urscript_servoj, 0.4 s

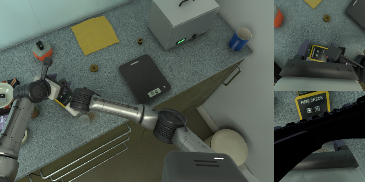R joints 60 2 -61 62 40 -78 28, 662 37 924, 35 14 -93, 38 -93 0, 70. L joints 84 17 -96 53 117 -41 141, 744 51 1015, 35 -61 -71, -87 -50 0, 58. Torso joints 538. Base. Camera 259 57 1870, 32 -27 -91, -51 -86 8
servoj([1.0468, 0.0305, -1.0559, 1.0812, 0.6969, -1.3604, 0.4809]) # right
rq_move(66) # right
servoj([1.4631, 0.3050, -1.6805, 0.9182, 2.0459, -0.7149, 2.4603]) # left
rq_move(98) # left
set_torso([0.538])
set_base([0.000, 0.000, 0.0000])

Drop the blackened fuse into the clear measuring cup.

servoj([1.0742, 0.0768, -1.0665, 1.0452, 0.8292, -1.3002, 0.2191]) # right
rq_move(94) # right
servoj([1.4685, 0.3119, -1.7337, 0.9599, 1.9994, -0.6361, 2.5810]) # left
rq_move(141) # left
